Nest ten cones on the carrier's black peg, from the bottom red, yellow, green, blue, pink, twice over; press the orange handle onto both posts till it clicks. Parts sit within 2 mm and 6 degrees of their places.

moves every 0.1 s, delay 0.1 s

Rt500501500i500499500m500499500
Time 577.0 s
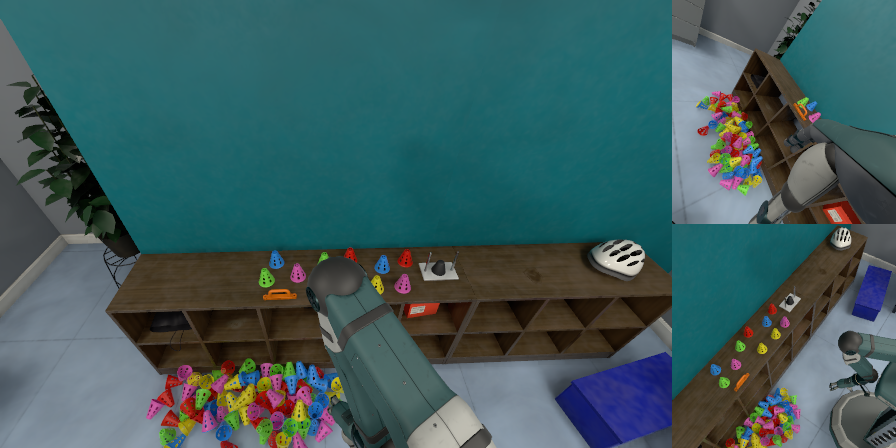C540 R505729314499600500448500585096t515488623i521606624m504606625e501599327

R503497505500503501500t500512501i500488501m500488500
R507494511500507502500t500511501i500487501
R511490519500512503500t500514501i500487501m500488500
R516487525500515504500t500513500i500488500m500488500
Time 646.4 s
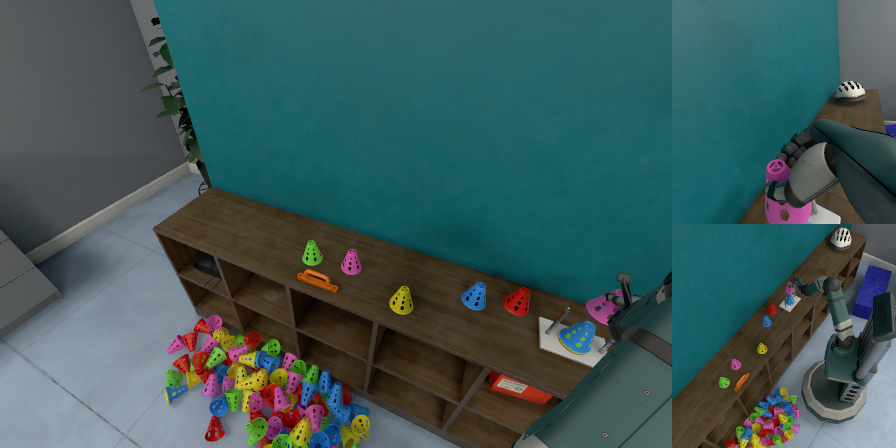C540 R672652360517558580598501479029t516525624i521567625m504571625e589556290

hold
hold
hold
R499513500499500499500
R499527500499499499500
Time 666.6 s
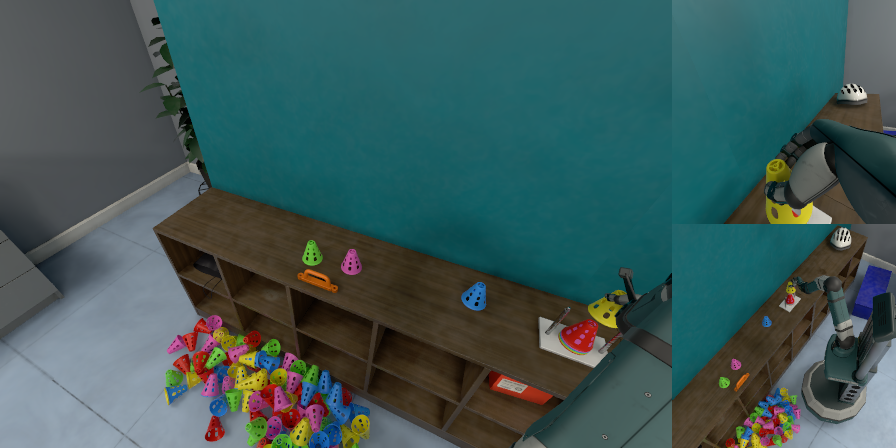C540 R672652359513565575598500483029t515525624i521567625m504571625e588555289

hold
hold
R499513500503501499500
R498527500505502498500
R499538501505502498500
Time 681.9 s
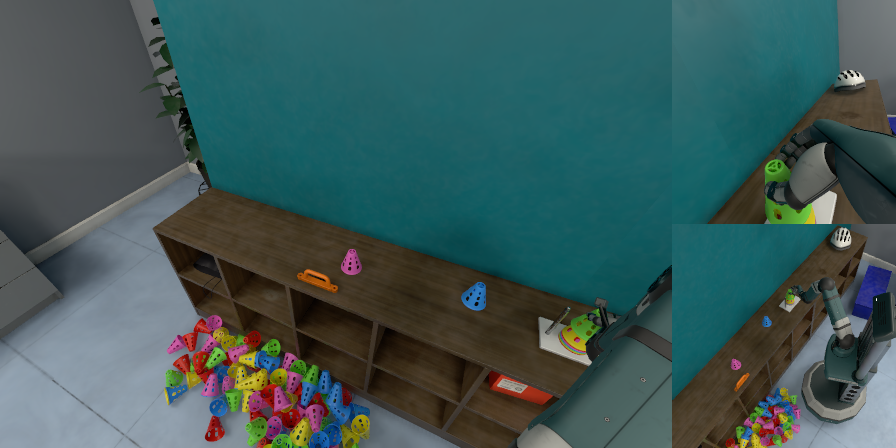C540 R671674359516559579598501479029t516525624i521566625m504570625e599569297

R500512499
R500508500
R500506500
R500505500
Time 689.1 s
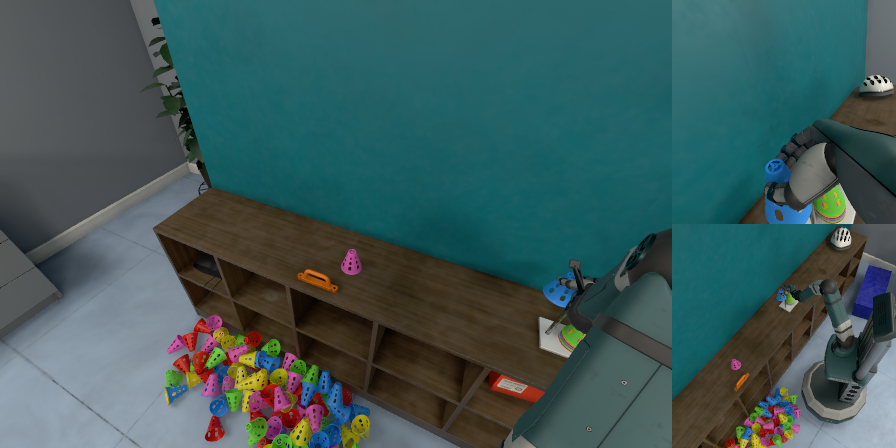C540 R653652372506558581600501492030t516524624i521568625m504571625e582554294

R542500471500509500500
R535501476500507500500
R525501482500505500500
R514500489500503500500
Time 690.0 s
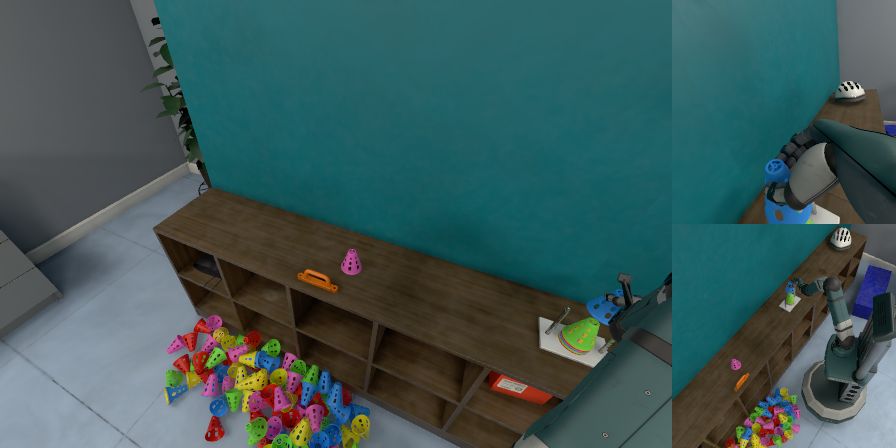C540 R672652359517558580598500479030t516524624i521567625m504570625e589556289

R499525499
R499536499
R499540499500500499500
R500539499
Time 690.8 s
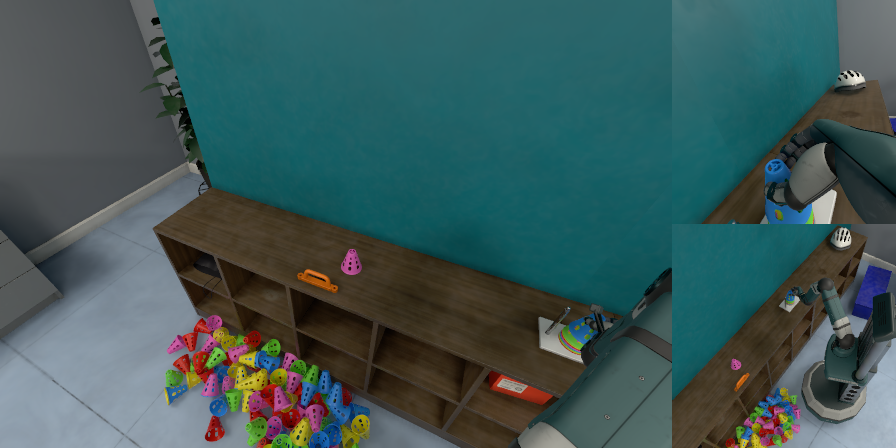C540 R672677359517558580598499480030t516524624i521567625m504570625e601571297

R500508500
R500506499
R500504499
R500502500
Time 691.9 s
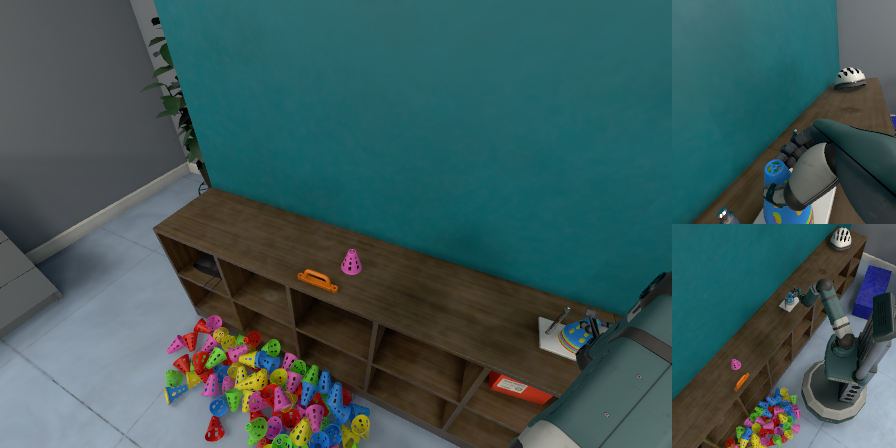C540 R672681359517558580598499480034t516521624i521568626m504571625e603574299

Ri500503500
Rt500499500i500504500m500501500
Ri500503500
hold
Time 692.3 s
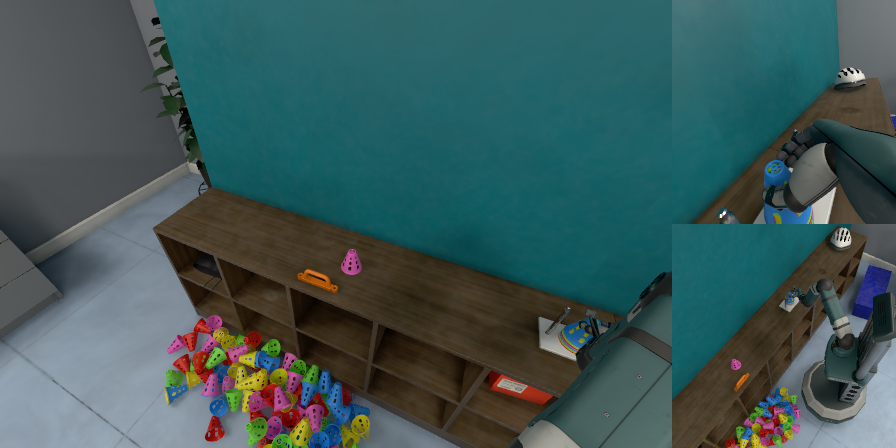C540 R672681359517558580598499480039t516519624i521572626m504575625e603574299

hold
Rt499500500
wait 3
R499486497
R496471495
R485463498500499500500
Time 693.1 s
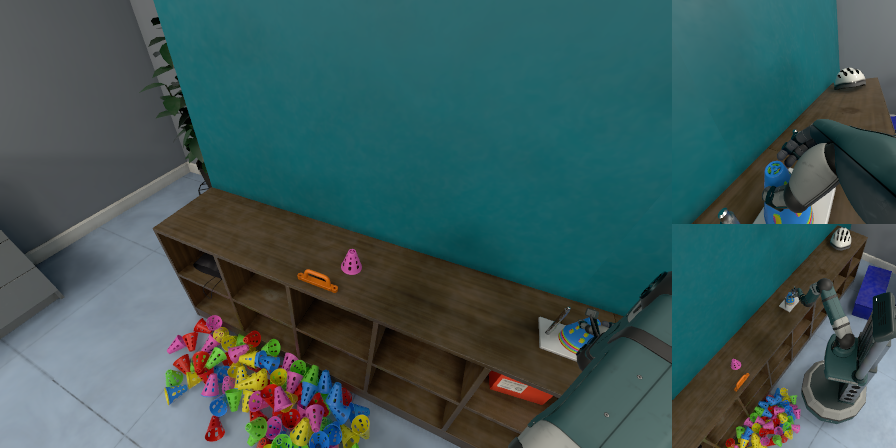C540 R671679358517558580598499479041t515519624i521574626m504574625e601572298

R472465505500496500500t500497500i500503500m500503500
R461478515500494500500
R454493522500492501500t500498500
R451501526500491501500
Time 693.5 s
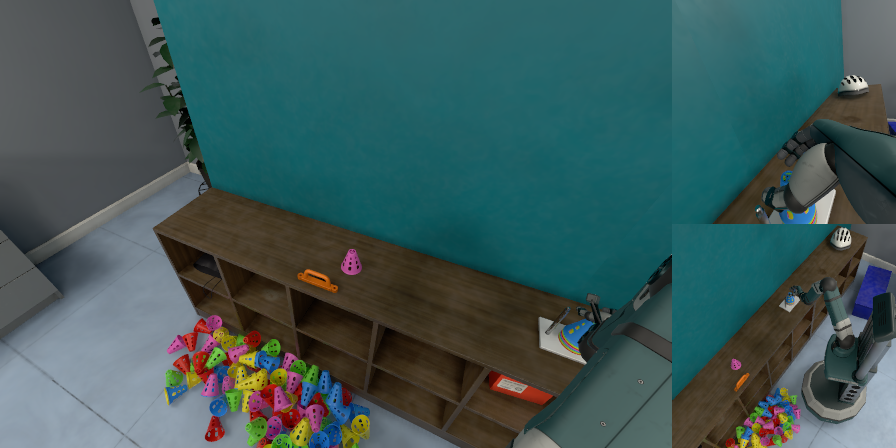C540 R663666359515558580599498483043t515518624i521575626m504576625e592561295

R450502527500490500500
R449502527501489500500
R449503527501489500500
R450503527500489500500
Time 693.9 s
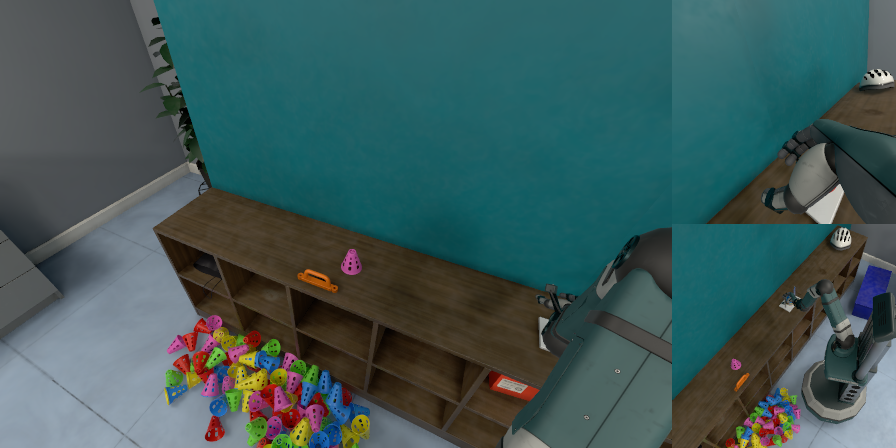C540 R642666369503558582600499497046t515517624i521577626m504577625e585558300

R450503526500489501500
R449502527501489501500
R449502527501489500500
R450503526500489500500
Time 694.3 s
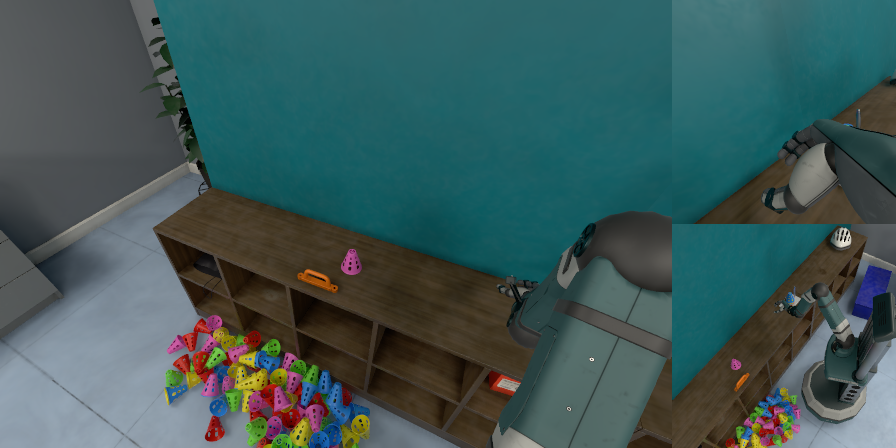C540 R618667382489557581599499514046t515517624i521577626m504577625e577558306

R449503526500489500500
R449502527500489501500
R449502527500489501500
R449502526500489500500
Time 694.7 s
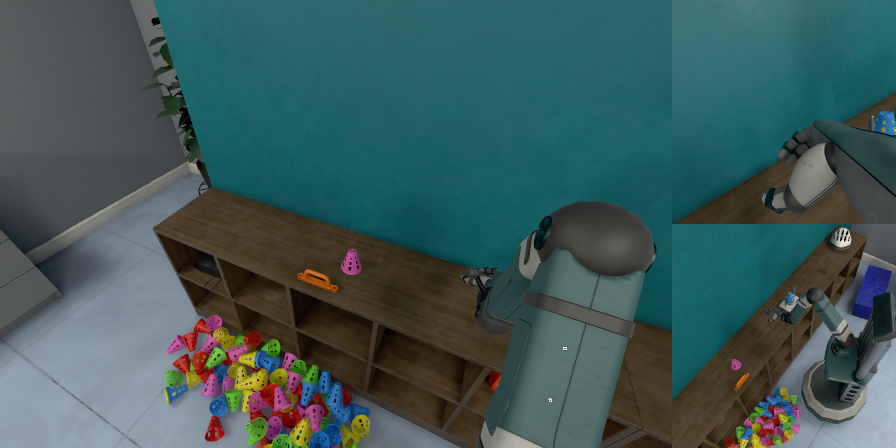C540 R599668391477557579596499529046t515517624i521577626m504577625e569559311

R449502526501489500500
R450503526501489500500
R450503527500489501500
R449502526500490501500
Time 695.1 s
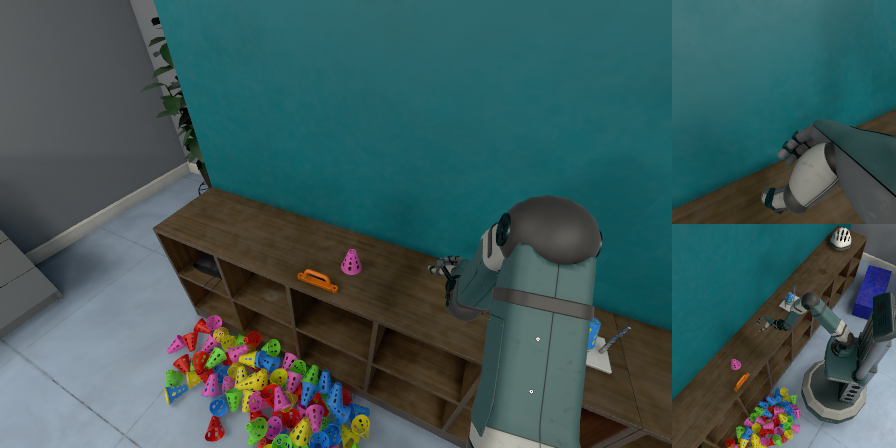C540 R578669403464557574590500544046t515517624i521577626m504577625e561562317

R449502525500490501500
R450502526500490500500
R450503526501490500500
R450504525501491500500
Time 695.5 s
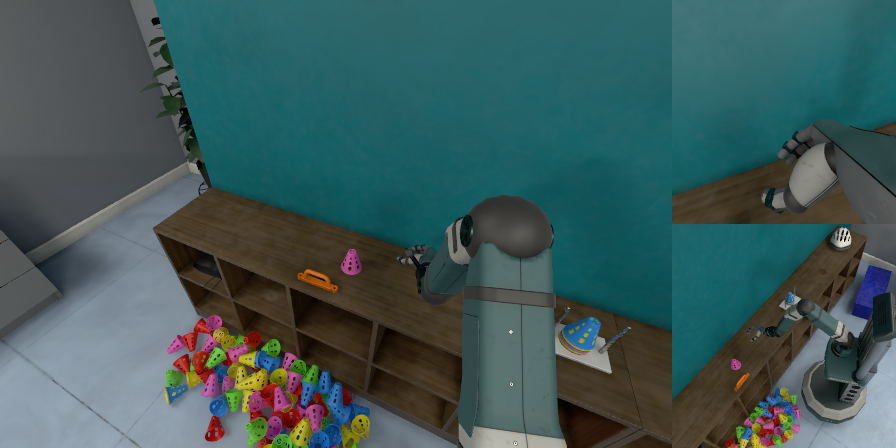C540 R553670415452557567581500558046t515517624i521577626m504577625e552565322

R450507524500491501500
R452511524500492501500
R456515522500493500500
R465515517500494500500
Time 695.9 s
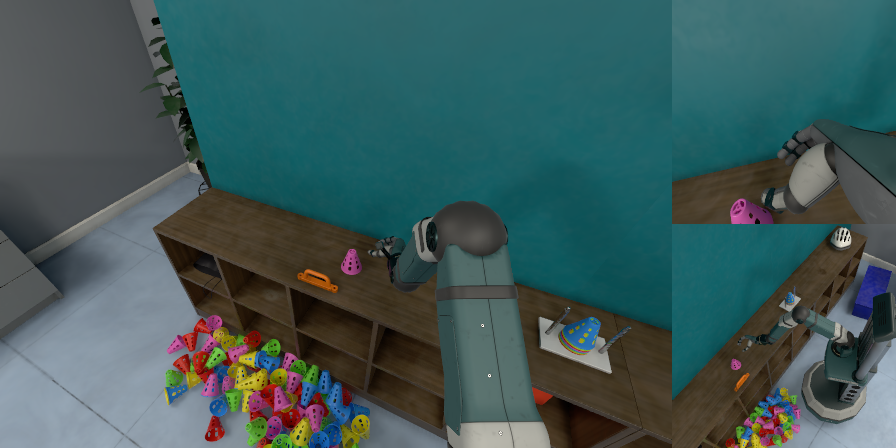C540 R532673426443556560573500568046t515517624i521577626m504577625e543572327

R475512512500496500500
R487507506
hold
hold
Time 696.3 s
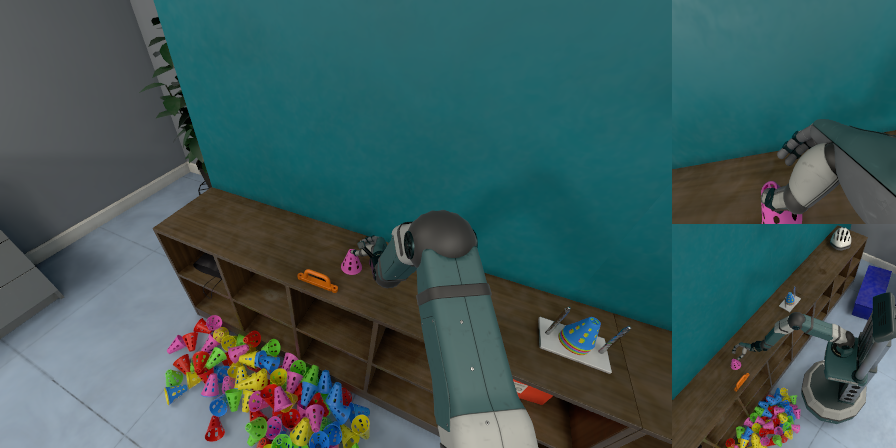C540 R521679431439556556568500573046t515517624i521577626m504577625e538578331

hold
hold
R495510505501499500500
R491519510
R491523509500499500500
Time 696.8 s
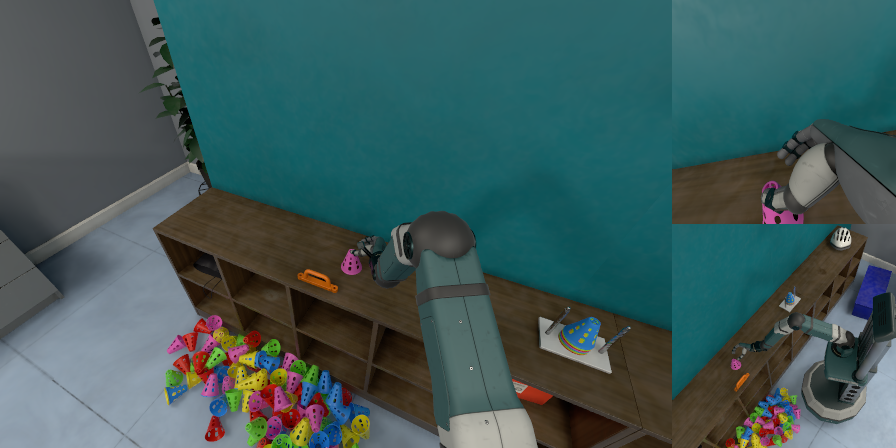C540 R520680432439556556568500573046t515517624i521577626m504577625e538580332

R493520506500499500500t500506500i500495500m500495500
R496519504
R498517503i500495500m500495500
R499510501t500504500i500494500m500495500
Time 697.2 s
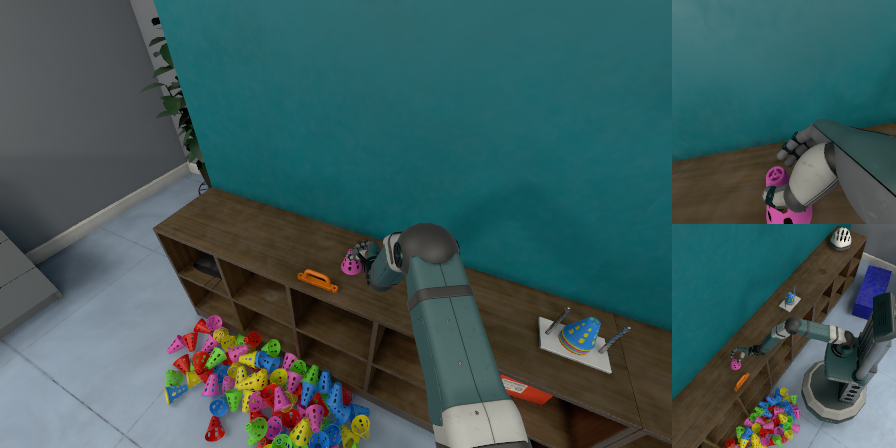C540 R516688435438556556567500574041t515519624i521575626m504575625e536589336

Rt500504500i500494500m500495500
Rt500499500i500494500m500500499
R500501500500500500500t500501500i500499500m500499500
Rt500505499i500497499m500498499
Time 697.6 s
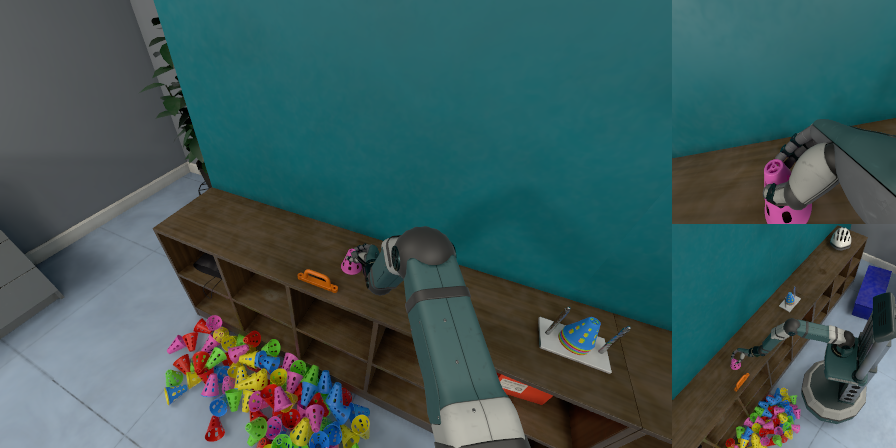C540 R516692436438556556567500575034t515521625i521567626m504571625e536591337

Rt500510498i500496498m500496499
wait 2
R501487500t500507499
R501472500
R502458499t500507499
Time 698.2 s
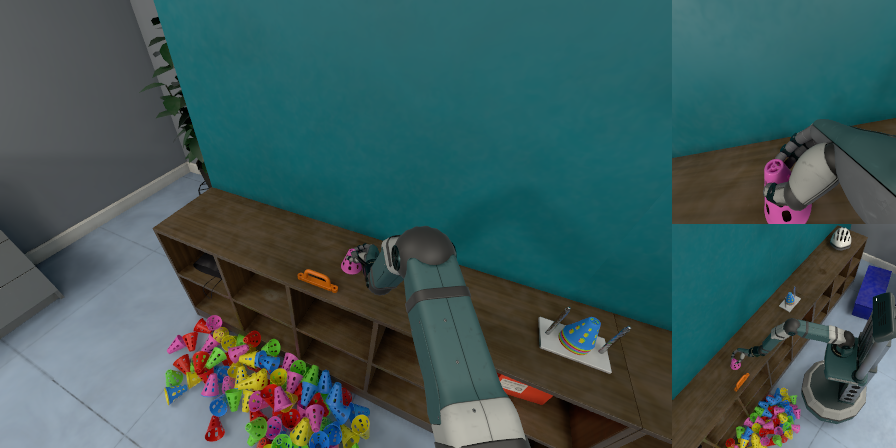C540 R516690435438556555567500575031t515523624i521567625m504571625e536589336

R506452497500501500500
R515452493500502500500
R524457488500504500500
R534469483500505500500
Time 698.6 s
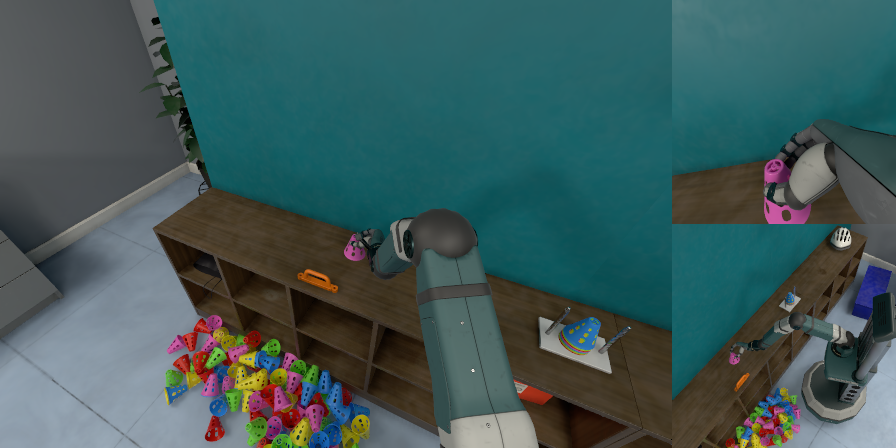C540 R519673435439555556568500574031t515523624i521567625m504571625e538574329

R541480479500507500500
R545489477500508500500
R547494477500508500500
R547497477500508500500
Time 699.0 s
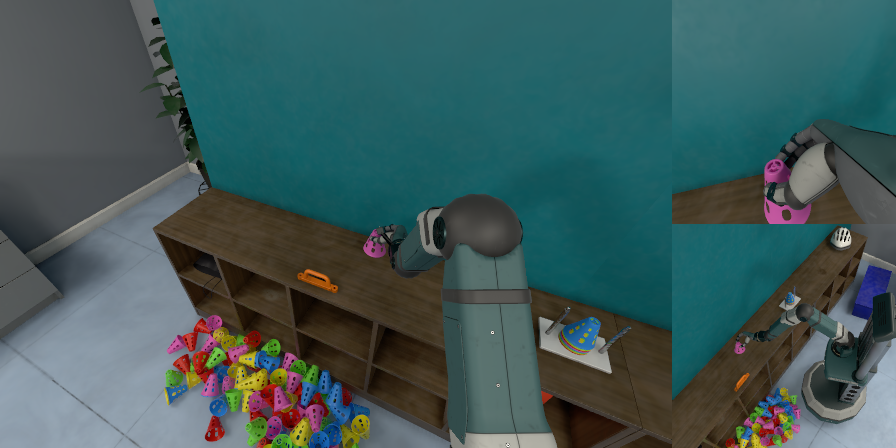C540 R537661426445555562575500566030t515524624i521567625m504570625e545563321

R548497477500509500500
R548496476500509500500
R548496476500509500500
R548496477499510500500
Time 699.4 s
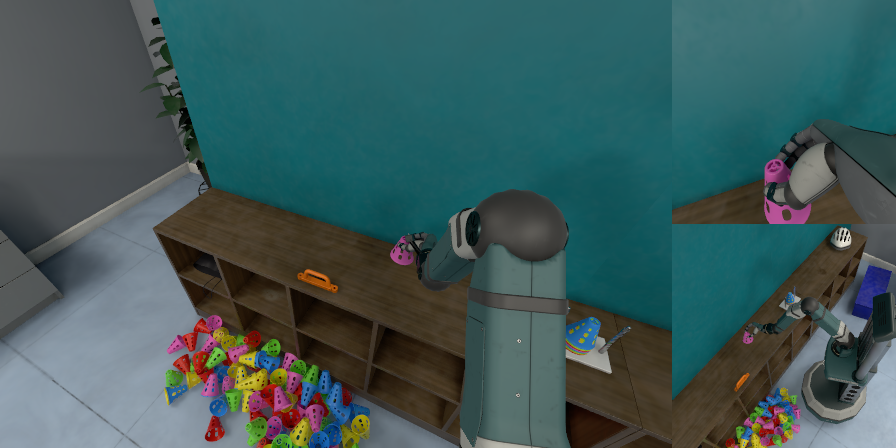C540 R557659415453555569583500556030t515524624i521567625m504570625e552558315

R549496477500510500500
R549497476500510500500
R548497476500510500500
R548496476500510500500
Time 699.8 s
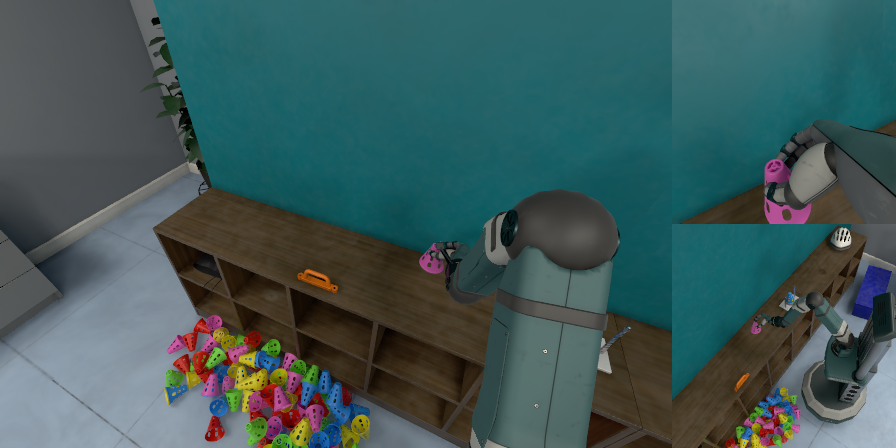C540 R578657405464555575590500543030t515524624i521567625m504570625e559555310

R549496477500510499500
R549496477499510499500
R549496476500511500500
R549496476500511500500
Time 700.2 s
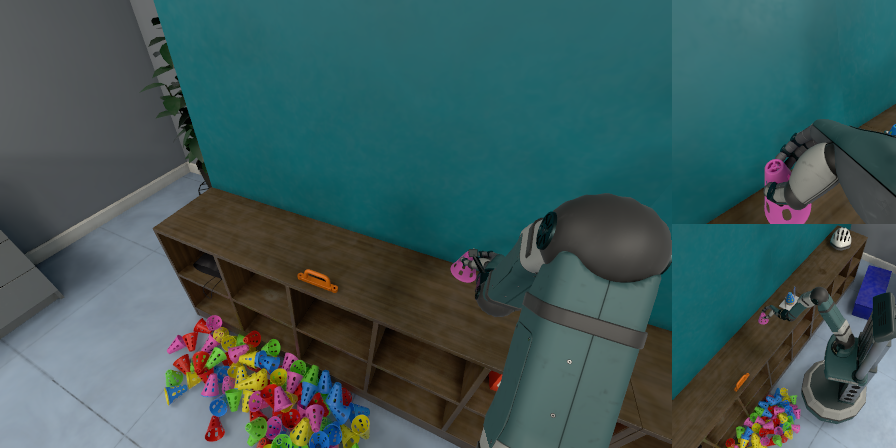C540 R598656395476556579595500530030t515524624i521567625m504570625e566553304

R549496476500511500500
R548496476500510500500
R549496475500510500500
R549496475500510500500
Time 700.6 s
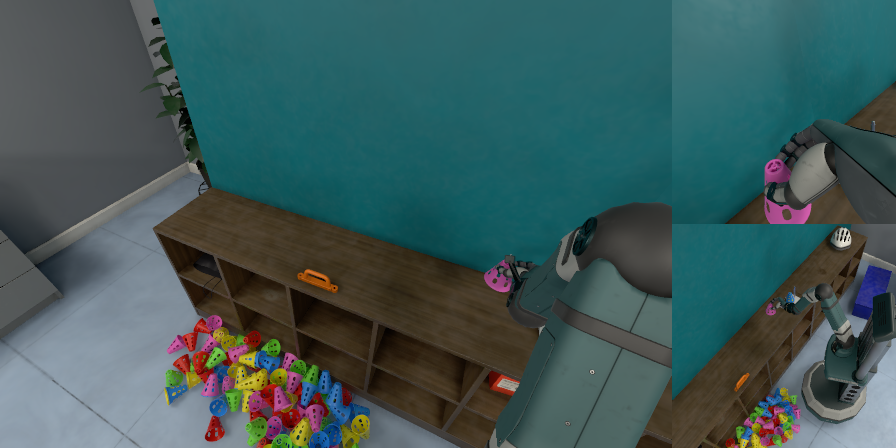C540 R619654385488555583599500514030t515524624i521567625m504570625e572552299

R549496476500510500500
R549496476500510500500
R549497475500510500500
R549498475500509499500
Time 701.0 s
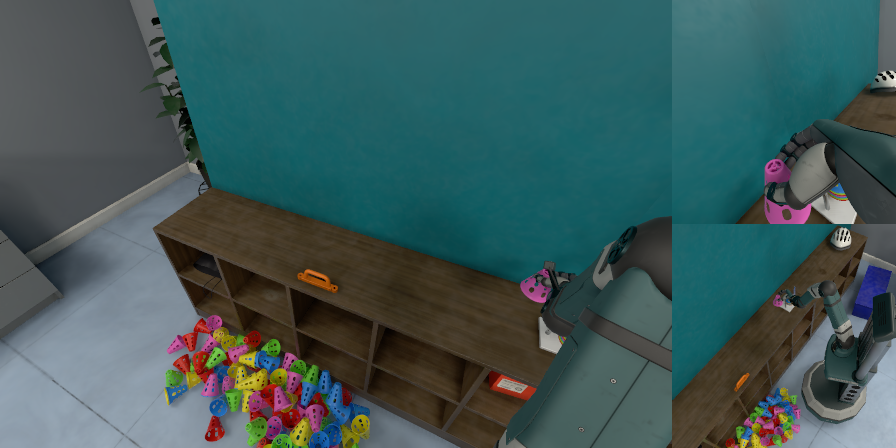C540 R640652375501555583600500499030t515524624i521567625m504570625e578552295

R548499475499509499500
R547500476499509500500
R545500477500509500500
R537500481500507500500
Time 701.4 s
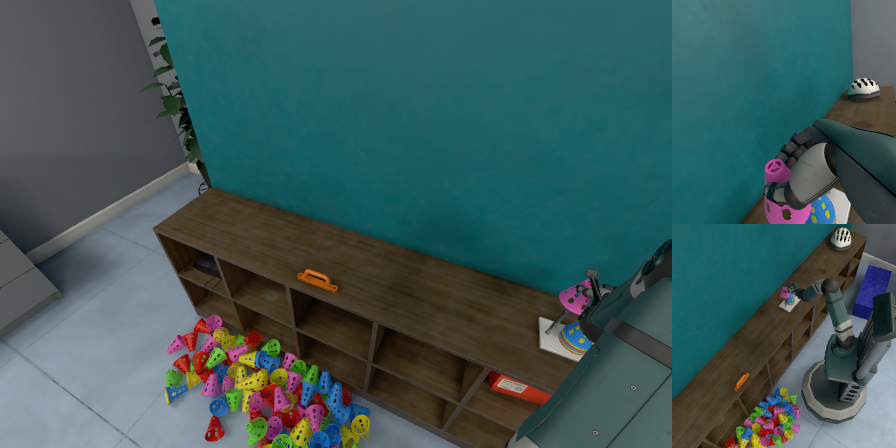C540 R658652367511556582599500487030t515524624i521567625m504570625e585554291

R527501485500505500500
R515500491
hold
hold
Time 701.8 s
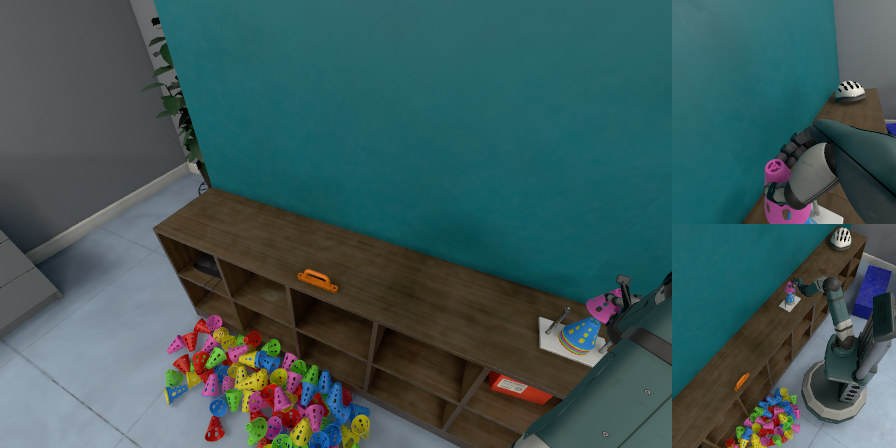C540 R672652360518556581598500478030t515524624i521567625m504570625e590556290

hold
hold
hold
R499511499499500500500
R498524499498500501500
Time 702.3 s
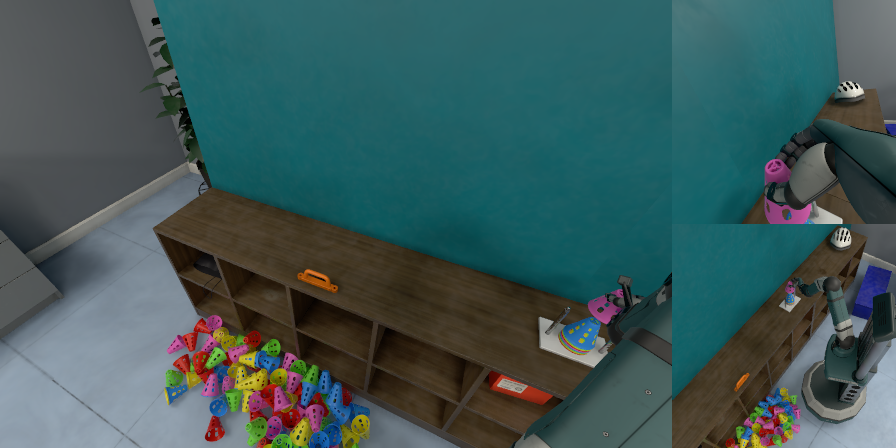C540 R672652359518556581598500478030t515524624i521567625m504570625e590556290

R498535500498499501500
R498539500t499506499i499497500
R499537499499500500500
R499532499
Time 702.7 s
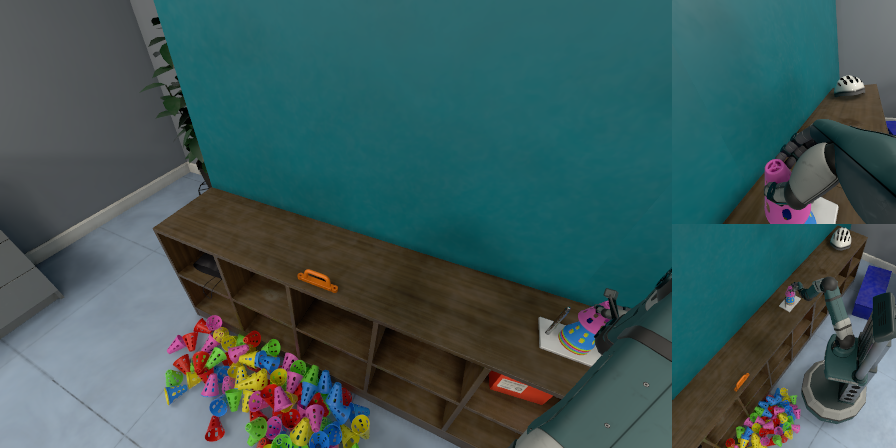C540 R672666359517558580598500479030t515524624i521567625m504570625e596563294

R500525500
R500518500
R500512500
R500508499t500507499i500496499
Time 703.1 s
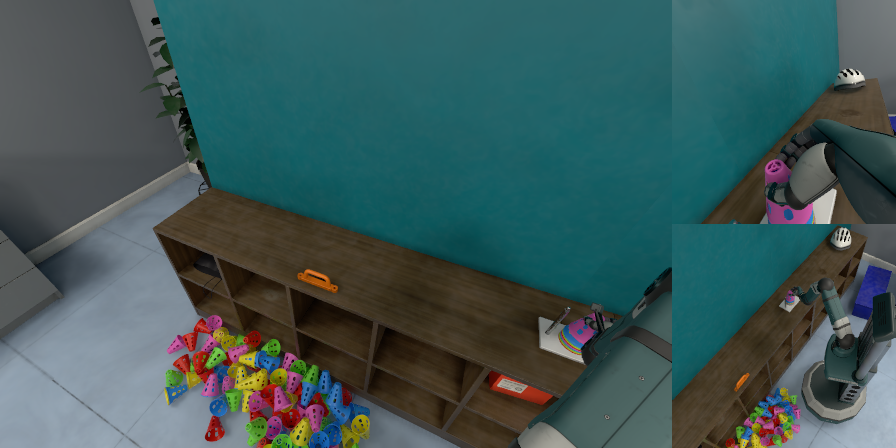C540 R671676359517558580598500479030t514524624i521567625m504570625e601571297

R500505500
R500504500
R500503500
hold
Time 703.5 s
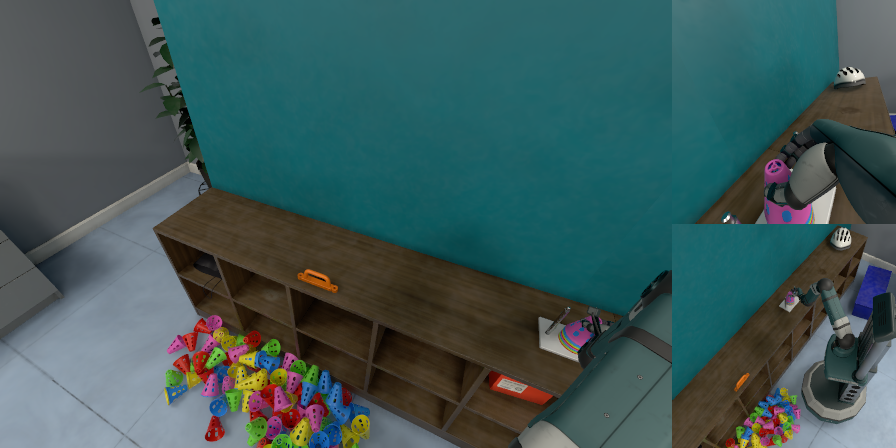C540 R671679359517558580598500479031t515523624i521567625m504570625e602573298

hold
Rt500506499i500497500m500498500
R500500500500500500500t500502500i500499500m500499500
Rt500499500i500501500m500501500
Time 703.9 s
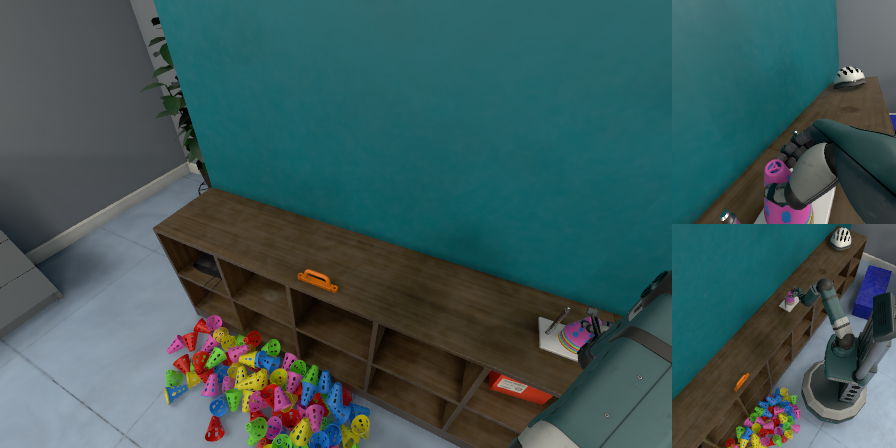C540 R671680359517558580598500479032t515523625i521567625m504571625e602573298

Rt500497500i500503500m500503500
Rt500496500i500504500m500504500
hold
Rt500499500i500504500m500500499
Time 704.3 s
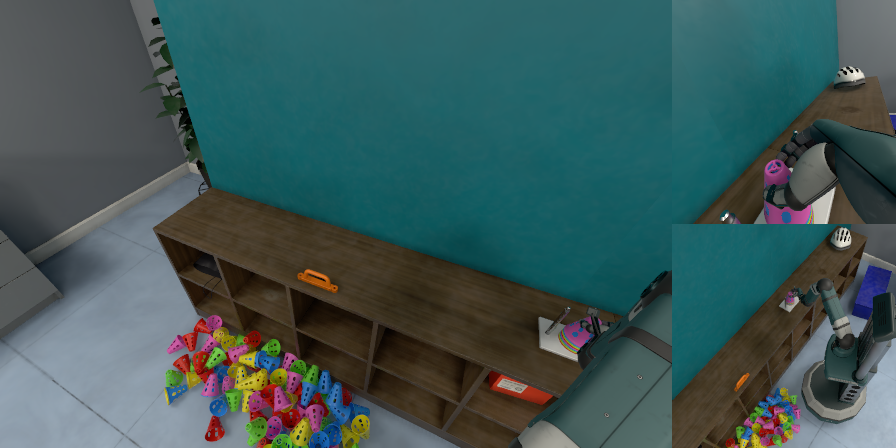C540 R671680359517558580598500479037t515520625i521570626m504574625e602573298

Rm500499500
hold
hold
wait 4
R499486498
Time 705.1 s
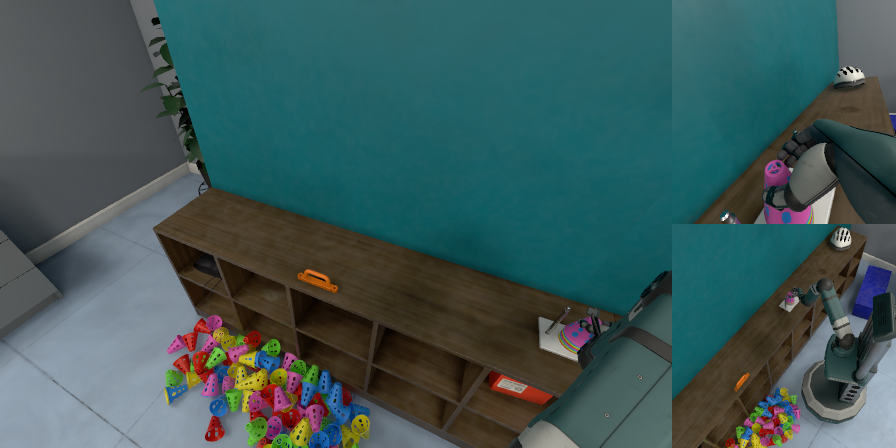C540 R671680359517558580598500479041t515519625i521574626m504574625e602573298

R497472497
R487463498498499501500
R476462502497496503500t501502500i500498500m500499500
R463474509495494504500t501506499i500495499m500498499
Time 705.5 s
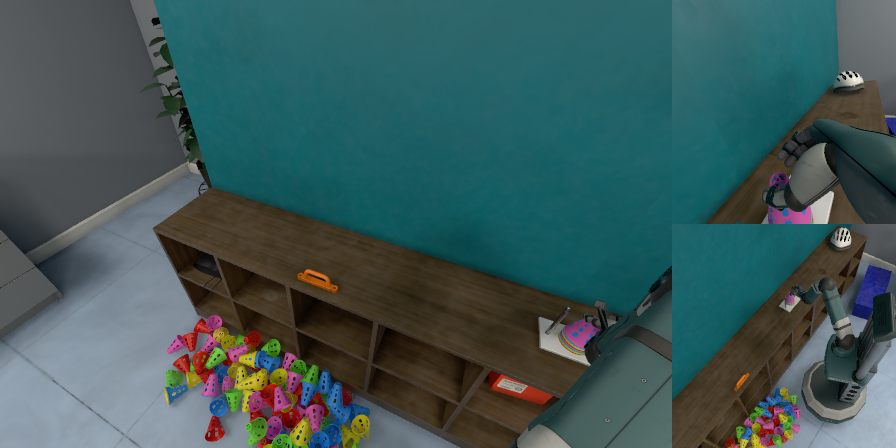C540 R669670358516559579598501480041t515519625i521574626m504574625e597565295

R454488515493491504500t500502500i500498500m500499500
R450496518492489505500t500501500m500499500
R448499519492489505500
R448499519493489504500
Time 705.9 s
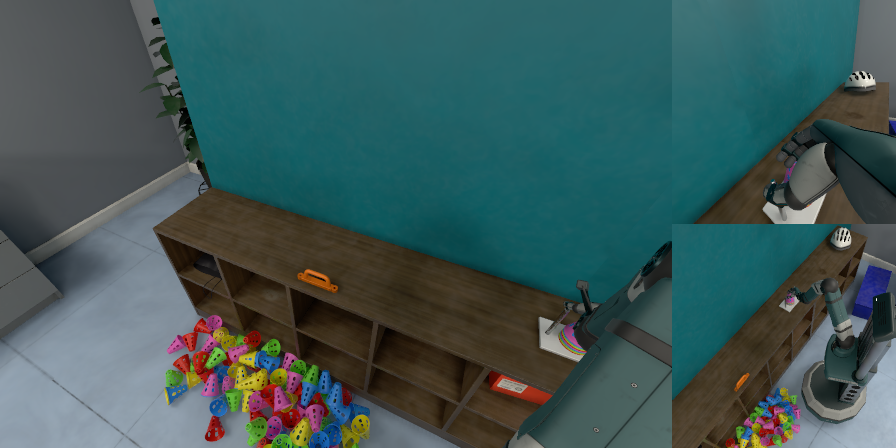C540 R651663363503567574599505491036t515522624i521572626m504573625e585554293

R448499519493488504500
R448499520492488504500
R448499520492487504500
R447500520491487504500
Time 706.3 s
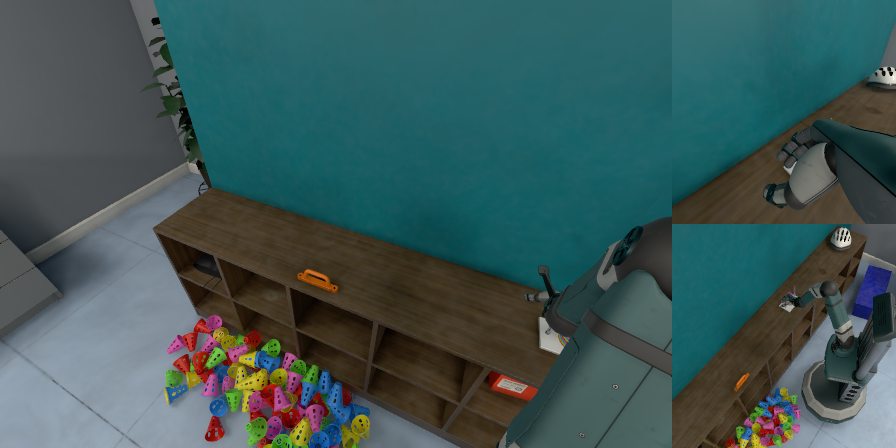C540 R629663370487574566599511507036t515522625i521572626m504572625e575550293

R447499520492486503500
R447499520492486503500
R446499520492486503500
R446500521492486503500
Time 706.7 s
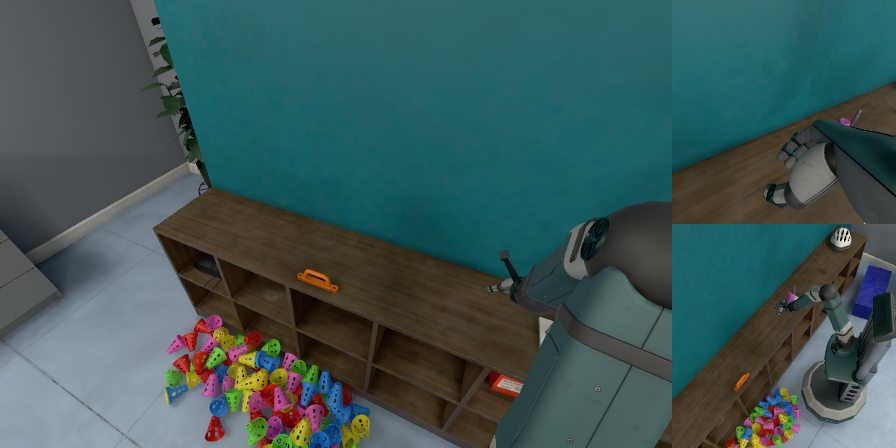C540 R606663377472580552595517525036t515522625i521572626m504572625e567547294

R446500521491485502500
R446499520491485502500
R446499520492486502500
R445500521492485501500
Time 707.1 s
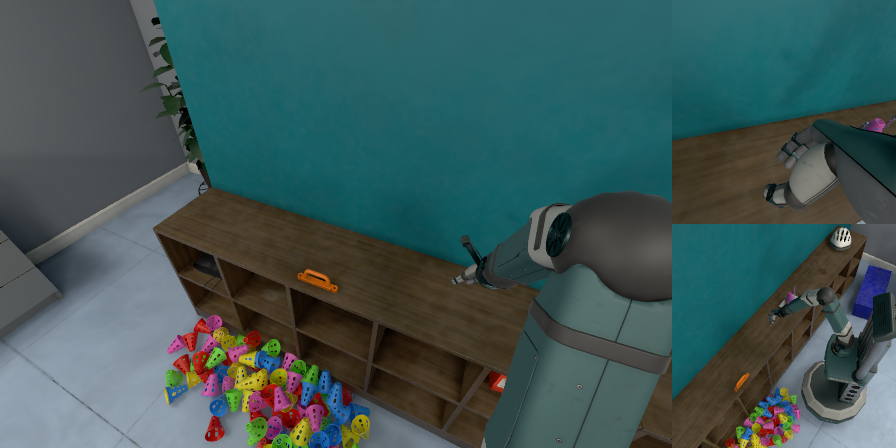C540 R584663384460585534587525542036t515522625i521572626m504572625e560547297

R445500521492485501500
R445500520492485501500
R445499520492486500500
R445500519491486500500
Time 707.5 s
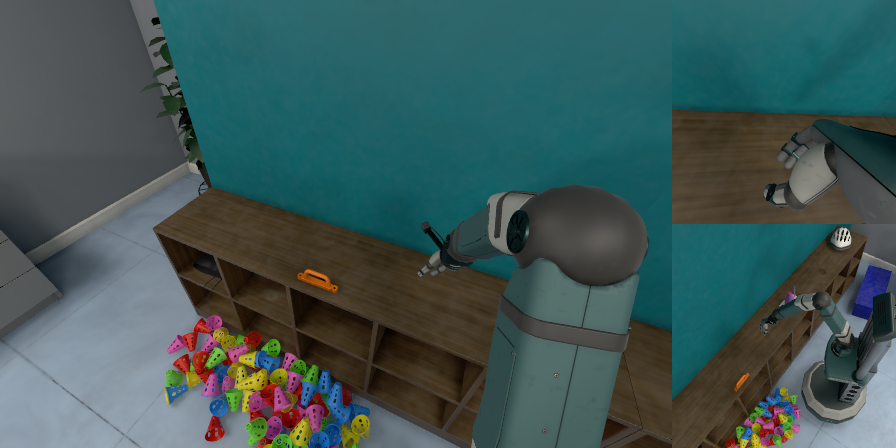C540 R564663391454587517578531554036t515522625i521572626m504572625e553549302

R445500519492486500500
R445500519492486499500
R445500519492486499500
R445500519492487499500
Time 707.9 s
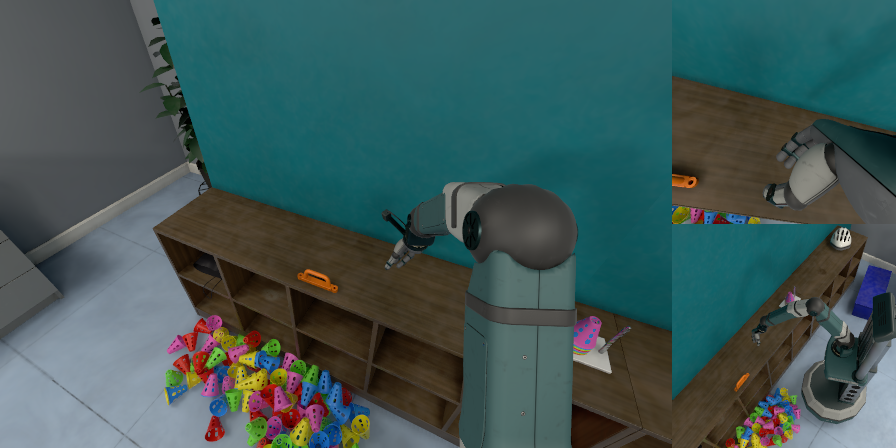C540 R539663399453588493564539566036t515522625i521572626m504572625e545554310

R445500518492488499500
R446500518492488499500
R446500518492488498500
R446501518493488498500
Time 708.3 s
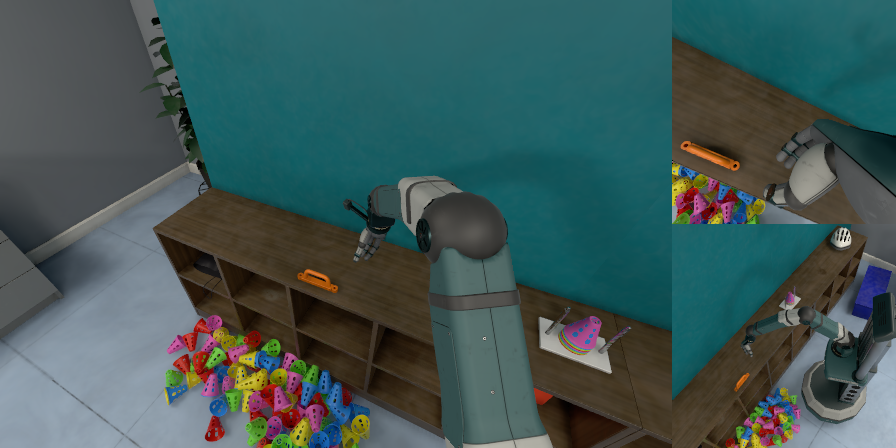C540 R516663407458587473551547572036t515522625i521572626m504572625e536563320

R446502518493488498500
R448508517493489498500
R453517516494491498500
R468531511496494499500
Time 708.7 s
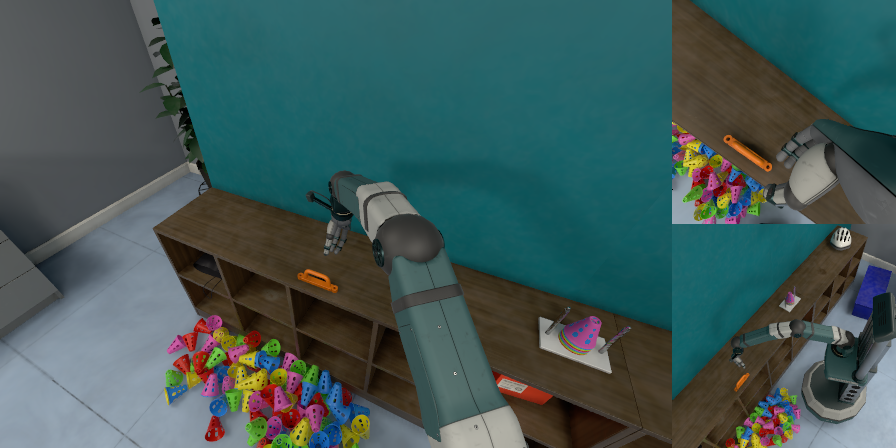C540 R494664414467584456539555574036t515522625i521572626m504572625e525582331

R483541506498497499500
R494538503500499500500
R499528501
R500515500
